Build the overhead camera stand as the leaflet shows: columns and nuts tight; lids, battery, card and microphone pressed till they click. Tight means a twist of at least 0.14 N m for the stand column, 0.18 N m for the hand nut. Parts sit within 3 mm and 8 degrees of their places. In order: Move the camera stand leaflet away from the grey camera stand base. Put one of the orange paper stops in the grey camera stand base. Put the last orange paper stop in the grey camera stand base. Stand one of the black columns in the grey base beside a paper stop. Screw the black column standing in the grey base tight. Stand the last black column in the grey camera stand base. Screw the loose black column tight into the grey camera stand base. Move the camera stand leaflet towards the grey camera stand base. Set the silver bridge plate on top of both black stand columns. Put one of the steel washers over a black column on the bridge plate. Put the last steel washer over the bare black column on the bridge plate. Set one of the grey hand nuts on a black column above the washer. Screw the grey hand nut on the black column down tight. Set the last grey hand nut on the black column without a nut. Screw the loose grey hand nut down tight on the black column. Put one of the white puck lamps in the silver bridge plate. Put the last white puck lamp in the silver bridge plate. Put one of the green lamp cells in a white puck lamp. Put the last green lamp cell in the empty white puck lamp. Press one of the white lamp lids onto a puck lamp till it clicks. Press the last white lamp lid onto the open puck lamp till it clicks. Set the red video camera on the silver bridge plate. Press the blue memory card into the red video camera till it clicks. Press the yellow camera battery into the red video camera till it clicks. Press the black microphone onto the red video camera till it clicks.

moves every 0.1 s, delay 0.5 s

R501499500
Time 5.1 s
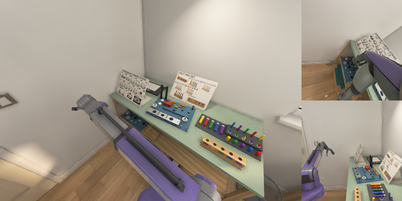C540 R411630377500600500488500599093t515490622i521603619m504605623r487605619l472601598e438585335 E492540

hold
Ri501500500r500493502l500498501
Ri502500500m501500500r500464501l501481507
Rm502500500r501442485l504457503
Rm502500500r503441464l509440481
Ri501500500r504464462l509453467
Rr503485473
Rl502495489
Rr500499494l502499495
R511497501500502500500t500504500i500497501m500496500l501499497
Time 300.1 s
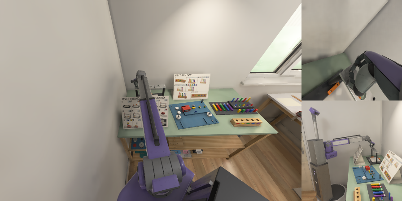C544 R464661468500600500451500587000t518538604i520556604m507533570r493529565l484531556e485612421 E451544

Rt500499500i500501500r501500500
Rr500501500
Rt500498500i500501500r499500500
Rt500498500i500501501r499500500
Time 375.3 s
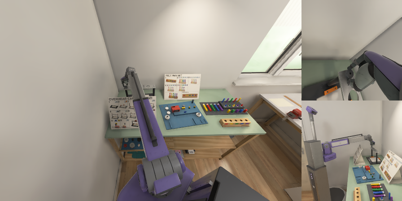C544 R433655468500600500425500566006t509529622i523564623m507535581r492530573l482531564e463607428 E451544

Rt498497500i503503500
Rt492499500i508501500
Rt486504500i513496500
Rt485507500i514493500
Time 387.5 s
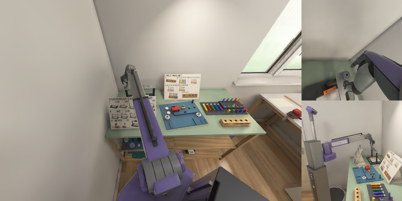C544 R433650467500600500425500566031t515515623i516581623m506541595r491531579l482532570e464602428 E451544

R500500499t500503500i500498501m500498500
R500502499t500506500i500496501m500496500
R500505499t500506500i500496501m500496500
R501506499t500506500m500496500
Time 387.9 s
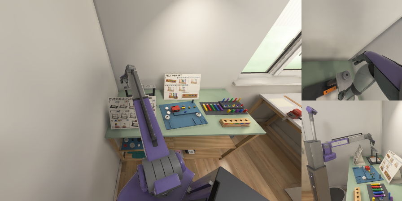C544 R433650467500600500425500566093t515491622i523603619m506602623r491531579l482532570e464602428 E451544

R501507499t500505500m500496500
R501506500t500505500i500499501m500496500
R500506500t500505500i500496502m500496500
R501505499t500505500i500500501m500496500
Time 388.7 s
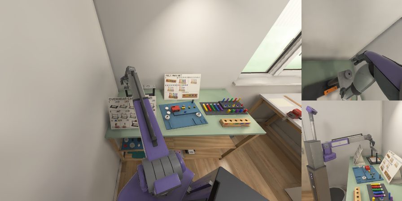C544 R433653467500600500425500566083t515500622i524599620m506597623r491531579l482532570e464606428 E451544

Ri500495501m500495500
Rt500502500i500496501m500495500
Ri500495500m500495500
Rt499502500i500496500m500495500
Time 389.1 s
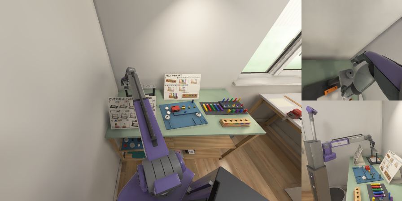C544 R433655468500600500425500566074t515505622i524596621m506592623r491531579l482532570e464607428 E451544

Rt499503500i500495500m500495500
Ri500494500m500495500
Rt500503500i500494500m500495500
Rt500503500i500495500m500494500
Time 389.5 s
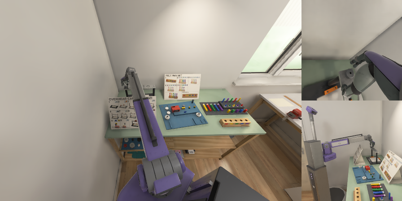C544 R433655468500600500425500566065t516508622i524590623m506586623r491531579l482532570e464607428 E451544

Rt500504500i500495500m500494500
Rt500504500i500495500m500494500
Rt500504500i500495500m500494500
R500499499t500503500i500495500m500494500
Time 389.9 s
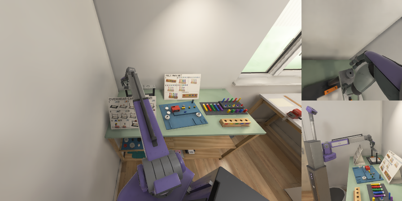C544 R433655468500600500425500566055t515511622i524583623m506579623r491531579l482532570e464607428 E451544

Rt500504500i500495500m500494500
Rt500504500i500495500m500494500
Rt500505500i500495500m500494500
Rt500505500i500495500m500499500
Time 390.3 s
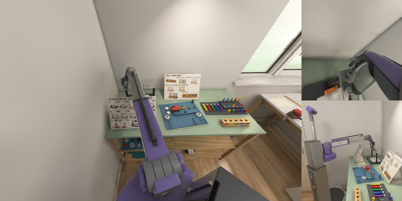C544 R433655468500600500425500566044t515515622i524576623m506572623r491531579l482532570e464607428 E451544

Rt500505500i500495500
Rt500505500i500495500
Rt500506500
Rt500506500i500499500
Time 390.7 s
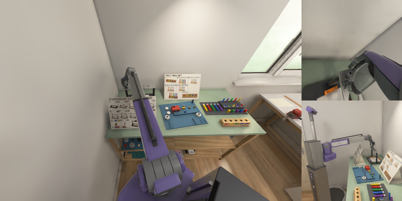C544 R433655468500600500425500566033t515520622i524570623m506565623r491531579l482532570e463607428 E451544

Rt501510497i499494499m500493497r500500498l500500499
Rt502520492i498488497m500487495r500499496l501499497
Rt503529487i497482495m499483492l502499496
Rt503526489i498484496m499485494r500499496l502500496
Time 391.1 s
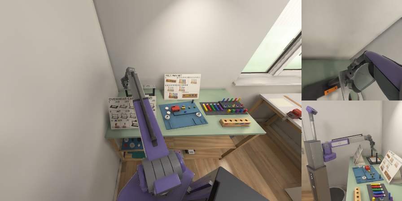C544 R433655468500600500425500566024t515525622i524565623m506564624r491531579l482532570e463607428 E451544

Rt502520493i498488497m500489496r500499496l502500496
Rr500499496l501499496
Ri498489497r500499496l501499496
R501499498500503500500r500499496l500499496
R501499498500508500500r500499496
R501499499500512500500t502522492m499489495r500499496l500500498
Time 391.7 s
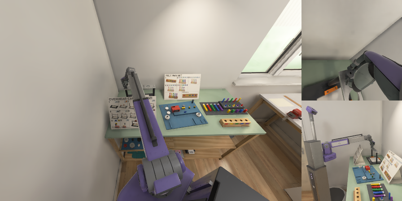C544 R433655468500600500425500566020t515528622i524563623m505562623r491530575l483531565e463607428 E451544

R501499499500514500500t503525490i497487496m499487494r500499496l500501498
R501499499500514500500t505528489i497486496m499485493r500500496
R501498499501512500500t506528488i497485496m499484493
R502498499501511500500t508528488r500500497
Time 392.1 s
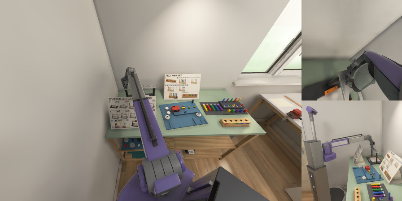C544 R433655468500600500427500568020t515528622i524563623m507562623r492529570l484530560e463607428 E451544

R502499499500510500500m499484492r500501497
R502499499500510500500
R501498499500510500500
R501498499500509500500
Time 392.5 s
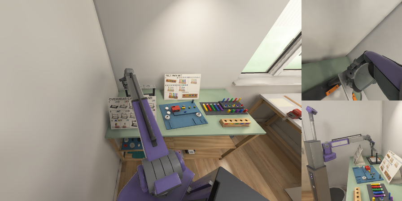C543 R438653465500600500440500580020t512528622i524563623m507563623r492528566l483531557e466605422 E451544

R501498499500507500500t509529487
R502498499500505499500
R502499499500504499500
R501498499500503500500
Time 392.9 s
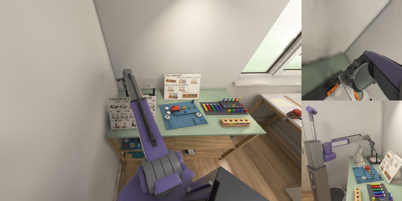C543 R438653465500600500452500588020t512528622i524562623m507563623r492529565l483531557e464605419 E451544

R501498499500503500500t510529487i497485495m498483492
R502498499500505500500
R502498499500508500500
R501498499500509500500
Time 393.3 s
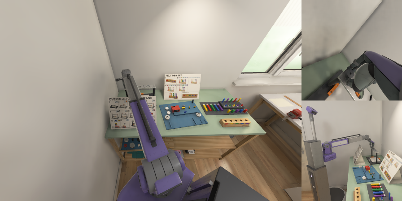C543 R438653465500600500460500592020t512528622i524562623m507563623r492529564l483531557e462605417 E451544

R501498499500510500500t509528488i496483495m500485493
R501498499500510500500
R500498499500510500500
R500498499500509500500
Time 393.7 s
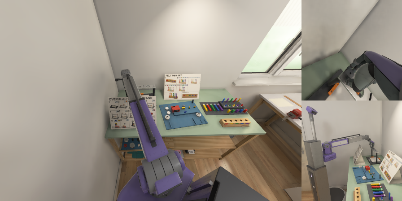C543 R438653465500600500465500594019t514529621i525563623m506562623r492529564l483531557e461605417 E451544

R501498499500507500500
R501498499500505500500t510529487
R501498498500504500500
R501498498500504499500
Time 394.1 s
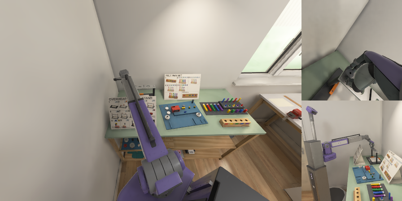C543 R438653465500600500478500598019t514529622i524563623m507562623r492529564l483531557e458605415 E451544

R500498499500504500500
R500498499500504500500
R501498499500504500500
R500498499500504500500
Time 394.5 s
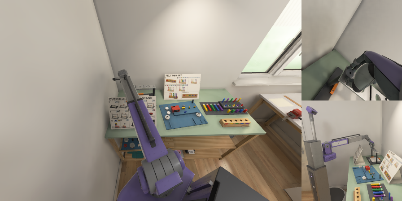C543 R438653465500600500486500599019t514529622i524563623m507562623r492529564l483531557e456605415 E451544

R500498499500504500500
R501498498500504500500
R501498499500504500500t511529487m498484493
R501498499500504500500
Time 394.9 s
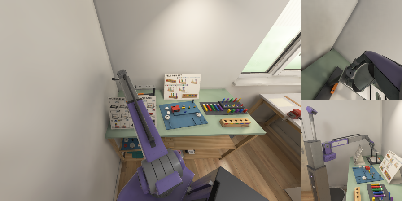C544 R433655467500600500491500600020t514529622i524563623m507562623r492529564l483531557e450607417 E451544

R501498499500504500500
R501498499500504500500
R501498499500504500500
R501498499500504500500t512529487i497482495m500486494
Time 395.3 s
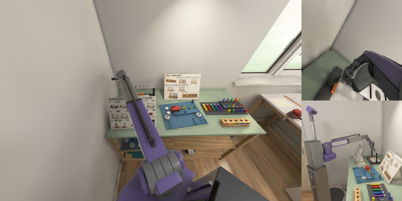C544 R433655467500600500496500600019t514529622i524563623m507562623r492529564l483531557e448607417 E451544

R501498499500504500500
R501499499500505500500
R501499498500508500500
R501499499500500500500
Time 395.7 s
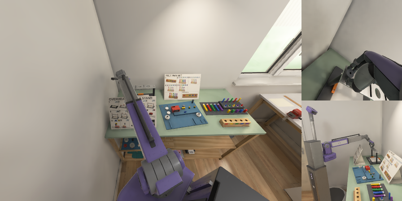C543 R438653465500600500500500600019t514529622i524563623m505562623r492529564l483531557e453605414 E451544

hold
hold
hold
hold
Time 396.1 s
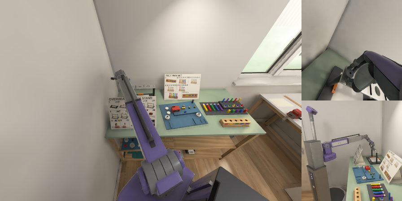C543 R438653465500600500506500600019t514528622i524563623m506562623r492529564l483531557e451605414 E451544

Rt510528488i497484495m499487494
Rt505514495i498492498m500494497r500500499
Rt500499500i500499500m501500500r500500499l499500500
Ri499500500m501501500r499500500l499500500
Rt501499500r499500500l501500500
Rt501500500i499500500m500501500r501500500l501500500
Rt501499500i500501500m500501500r501500500
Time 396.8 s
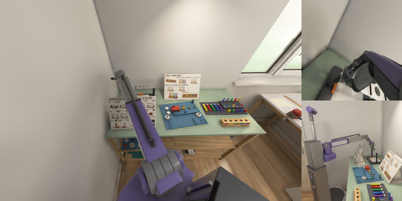C544 R434655468500600500504500600019t516528622i525563623m505561623r492529564l483531557e446607416 E451544

Rt501496500i500506500m499506500r500500501l500500502
Rt500493500i500511500m499511500r499500505l500501505
Rt499493500i500513500m500512500r499501509l500500506
Rt499497500i500507500m501507500l500501509
Ri499500499m501502500r500502506l500500505
Rr500501503l500501504
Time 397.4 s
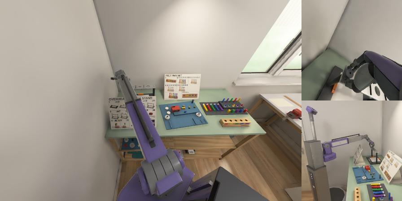C544 R434655468500600500505500600024t515525622i524566623m506564623r493529565l483531556e446607417 E451544

Rr500501503l500501502
Rl500501505
hold
Rl500500502
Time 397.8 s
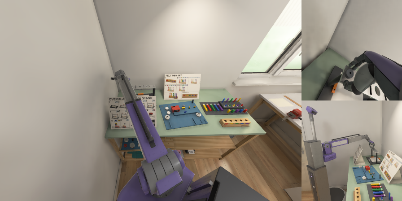C543 R438653465500600500505500600044t515519622i524578624m506576623r492529573l483531563e451605414 E451544

Rl500500501
hold
hold
R500492499
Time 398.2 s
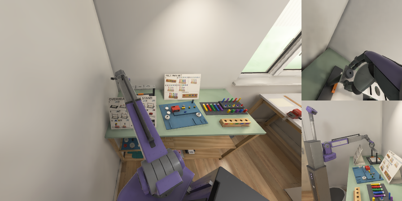C543 R438653465500600500505500600042t515519622i523576623m507576623r492531577l482532569e451605414 E451544

R501485499
R501481499
R501482500
R500488500
R501495499
hold
R501499499
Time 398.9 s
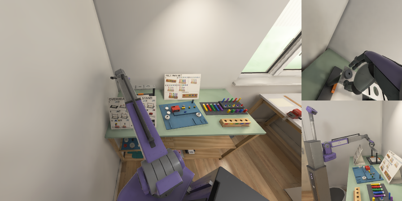C543 R438650465500600500504500600042t515519622i523576623m507576623r492531578l482532570e451603414 E451544

hold
Ri500502500m500499500
Rt500494501i499509500m499491496
Rt500483502i496518499m498476487
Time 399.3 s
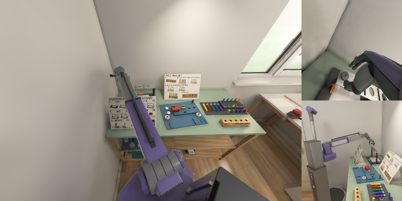C544 R433648468500600500505500600042t515519622i523576623m507576623r492531578l482532570e446601417 E451544

Rt500479501i495523497m499470478
Rt500480499i494518496m501473471
Rt500486498m501485482
Rm501494491
Rm500497493
hold
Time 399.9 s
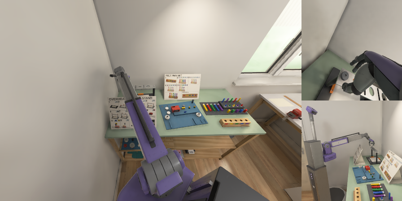C543 R438646465500600500504500600051t515508624i521589623m505558615r492531578l482532570e451599414 E451544

R506496495500502500500t500503500i499497501m500499496
R516491486500506500500t500507500i499494502
R528492476500509500500t500510500i499491502
R539499468500511500500t500511500i500490502
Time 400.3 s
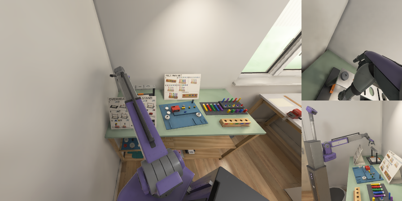C543 R438646465500600500505500600065t515491622i516603619m506538592r492531578l482532570e451599414 E451544

R545507465500511500500t500511500i500491502
R548511466500511500500t500511500
R550513470500511500500t500510500i500494501
R552514475499512499500t500507500i500493501
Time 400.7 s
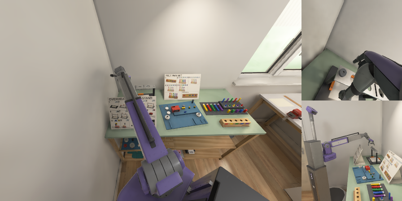C543 R442644461500600500510500600057t515495622i515599620m506536587r492531578l482532570e453598412 E451544

R554515480499512499500t500506500i500490501
R556515484499511499500t500504500i500494500
R557515487500511499500t500504500i500498500
R557515490500512499500t500503500
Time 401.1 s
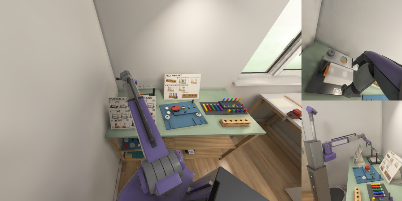C544 R456649451499600501526499597039t515509622i515588622m506536587r492531578l482532570e460602401 E451544

R558515493500512500500t500499500
R557515496499511500500t500500499
R557515499500511499500t500501500
R558515501500511499500t500502500
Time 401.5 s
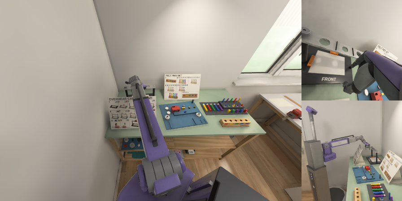C544 R478656443499600500541500591027t515516622i515579623m506536587r492531578l482532570e475608392 E451544

R558515502500511499500t501512498i501490500m500499497r500499497l501500498
R557514503500511499500t500501500i500502500m500500501r499500500l500500501
R557514504500511499500t500498500i500503499m500500501
R557514504500511499500i499501500r500501501
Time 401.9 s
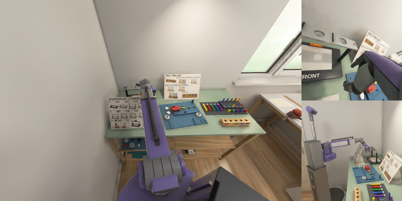C544 R501662440499600500555500584026t515518622i515580623m506536587r492531578l482532570e491613390 E451544

R558515504500511499500t500506499i500488499m500500499r500500499l501500500
R557515504500510499500t502519496i502477497m500498496r501499496l501500497
R557514504500510499500t500499501i499500500m500501500r500500499l500500501
R558514504500511500500t499491502i499510501m500501502
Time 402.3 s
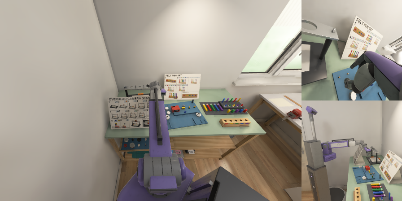C544 R524669441499600500567500574019t515523621i516577623m506536586r491531578l482532569e507618392 E451544

R557515504500511500500t499488502m500501502l500501502
R557516504500511499500
R556517504500511499500
R556519504500512499500
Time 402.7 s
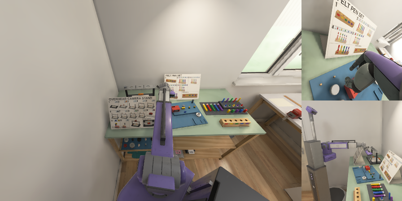C544 R548675443500600500577500563003t516531620i517563622m506535585r492531577l482532568e523623397 E451544

R549523503500511499500
R538528503500511499500
R523530502500509499500
R510526501501506499500
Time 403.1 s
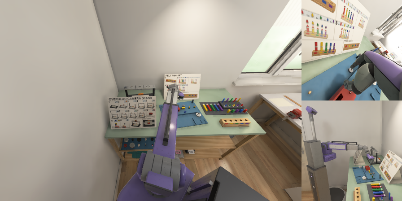C544 R572681444499600500586501550022t515520622i515576623m506536587r491532578l482532570e541629402 E451544

R501518500501503499500
R499508499
hold
hold
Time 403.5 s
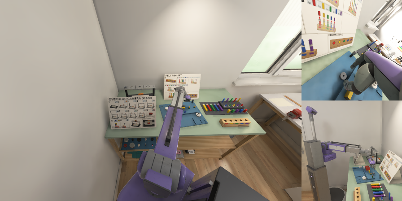C544 R590692446499600499593501536022t515519622i515576623m506536587r491532578l482532570e556637408 E451544

hold
hold
R499499500
R498499500
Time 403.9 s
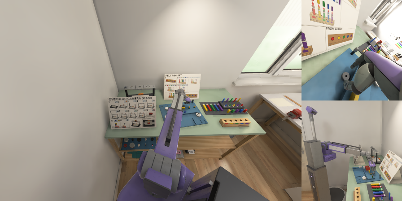C544 R592698446500600500595500533022t515519622i515576623m506536587r491532578l482532570e558644410 E451544

R497499500
hold
hold
hold
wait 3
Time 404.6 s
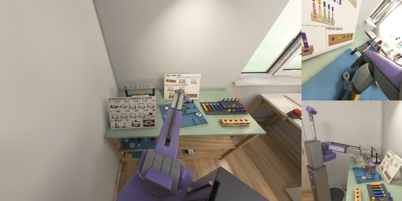C544 R591698446500600500595500533022t515519622i515576623m506536587r491532578l482532570e557644410 E451544

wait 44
R500500500
R500507499
R499514499
R499516499
R499513500
R500508499
hold
hold
R499499500
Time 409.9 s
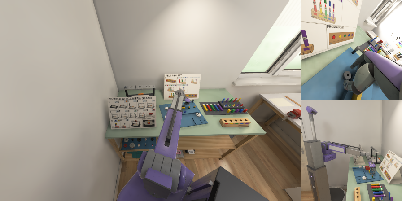C544 R591701446500600500595500533022t515519622i515576623m506536587r491532578l482532570e557647410 E451544

hold
hold
hold
hold
